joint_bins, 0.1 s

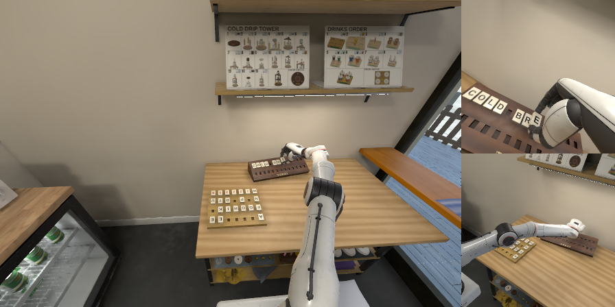R joints 30 68 40 51 50 -86, 913 -292 134, 34 21 -92, 93 9 37, 18, tips 22 40 176, 21 94 178, 9 64 89, -15 61 79, -31 60 72. Torso joints 520. Base. Camera 31 148 805, 82 -6 -57, -7 -100 0

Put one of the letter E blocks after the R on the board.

127 131 127 137 122 115 5 128 128 128 128 128 128 128 128 128 128 128 128 128 128 128 128 128 128 128
